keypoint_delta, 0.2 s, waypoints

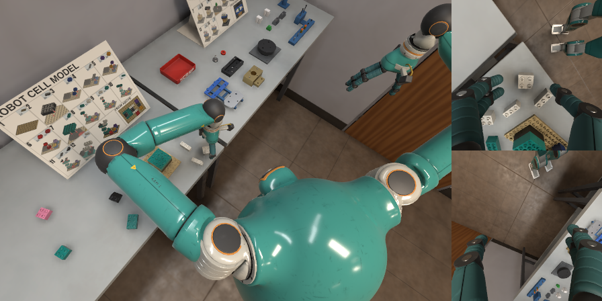R 541 531 511, 0 100 1, -100 0 8, 126, tips 0 -75 146, 12 74 147, -12 74 147. L 31 815 416, 0 100 0, 22 0 -98, 76, tips 0 47 145, 12 -46 146, -12 -46 146. Base. Camera 875, 11 89 44, 99 -12 0

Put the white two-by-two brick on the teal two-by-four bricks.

R500500500 L493514500498500511503501490t500494500i500505500m500505500 B500500500
